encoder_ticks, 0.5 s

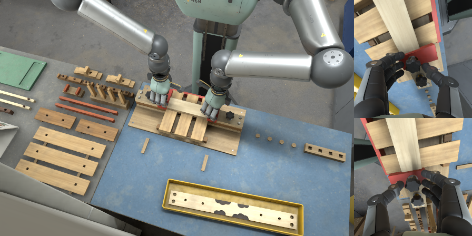R joints 110 23 -129 130 -55 -4 -164, 369 -121 100, -1 0 -100, 99 -12 -1, 38, tips 0 -29 145, 23 26 146, 0 27 147, -23 27 146. L joints 96 26 -112 127 -72 -7 164, 372 97 100, 1 0 -100, -90 43 -1, 39, tips 0 29 145, 23 -27 147, 0 -27 146, -23 -27 146. Torso joints 838. Base. Camera 898 125 1064, -42 -15 -90, -29 96 -3
3304,2309,577,3522,1427,2008,182,38,0,-29,145,23,26,146,0,27,147,-23,27,146,3143,2339,778,3491,1231,1964,3909,39,0,29,145,23,-27,147,0,-27,146,-23,-27,146,838,0,0,2048

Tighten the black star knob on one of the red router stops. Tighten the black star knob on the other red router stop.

3301,2313,581,3522,1423,2009,223,24,0,-20,145,23,20,147,0,21,146,-23,20,146,3143,2338,776,3490,1233,1965,3868,22,0,19,145,23,-22,147,0,-18,146,-23,-20,146,838,0,0,2048
